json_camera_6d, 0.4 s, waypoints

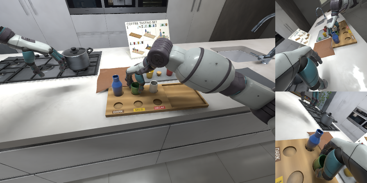R -13 -23 601, 0 75 66, -71 -47 52, 47, tips 22 23 153, 30 89 154, 5 92 155. L -425 -103 533, 0 74 67, -82 39 -43, 64, tips 22 -16 153, 30 -101 154, 6 -100 154. Base. Head 0 42. Camera 1359, 0 -74 -67
{"right": {"position": [-0.013, -0.023, 0.601], "rotation": [-0.701, 0.475, -0.532, -0.713, -0.465, 0.525], "gripper": 0.047, "thumb": [0.022, 0.023, 0.153], "index": [0.030, 0.089, 0.154], "middle": [0.005, 0.092, 0.155]}, "left": {"position": [-0.425, -0.103, 0.533], "rotation": [0.579, 0.547, -0.605, -0.816, 0.386, -0.431], "gripper": 0.064, "thumb": [0.022, -0.016, 0.153], "index": [0.030, -0.101, 0.154], "middle": [0.006, -0.100, 0.154]}, "base": [0.000, 0.000, 0.000], "head": [-0.002, 0.732]}

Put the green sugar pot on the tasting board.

{"right": {"position": [-0.013, -0.017, 0.606], "rotation": [-0.701, 0.475, -0.532, -0.713, -0.465, 0.525], "gripper": 0.032, "thumb": [0.023, 0.047, 0.148], "index": [0.029, 0.075, 0.151], "middle": [0.006, 0.082, 0.152]}, "left": {"position": [-0.425, -0.103, 0.533], "rotation": [0.579, 0.547, -0.605, -0.816, 0.386, -0.431], "gripper": 0.064, "thumb": [0.022, -0.015, 0.153], "index": [0.030, -0.101, 0.154], "middle": [0.006, -0.100, 0.154]}, "base": [0.000, 0.000, 0.000], "head": [-0.003, 0.731]}
